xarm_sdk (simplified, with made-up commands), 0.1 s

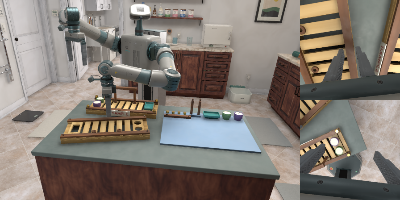R 604 1 317, 0 0 -100, 0 -100 0, 128. L 622 279 75, 0 0 -100, -70 -72 0, 31. Base. Camera 1325 1126 636, -72 -57 -40, -63 78 2
right.set_servo_cartesian([603.6, 1.0, 317.2, 179.9, 0.2, 0.0])
right.set_gripper_position(850)
left.set_servo_cartesian([622.4, 278.7, 75.1, 180.0, -0.1, -44.1])
left.set_gripper_position(206)
base.move(0.0, 0.0, 0.0)

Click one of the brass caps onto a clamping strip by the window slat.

right.set_servo_cartesian([603.2, 1.2, 317.5, 179.9, 0.1, 0.0])
left.set_servo_cartesian([582.6, 308.4, 120.3, 179.9, 0.0, -44.1])
left.set_gripper_position(173)
base.move(0.1, 0.0, 0.0)
